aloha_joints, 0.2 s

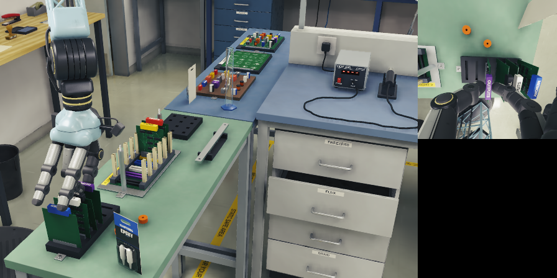R joints 26 37 -38 121 35 31 42, 341 -477 869, -5 -6 -100, -65 -76 8, 10, tips 0 -15 176, 30 124 157, 0 18 177, -30 122 159. Torso joints 485. Camera 258 -1472 1470, 32 83 -46, 93 -36 0
[0.460, 0.643, -0.660, 2.117, 0.607, 0.548, 0.735, 0.06, 0.000, -0.015, 0.176, 0.030, 0.124, 0.157, 0.000, 0.018, 0.177, -0.030, 0.122, 0.159, 0.485]

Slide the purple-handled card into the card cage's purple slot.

[0.463, 0.643, -0.659, 2.117, 0.608, 0.547, 0.733, 0.00, 0.000, 0.000, 0.169, 0.030, 0.118, 0.162, 0.000, -0.007, 0.166, -0.030, 0.121, 0.160, 0.485]
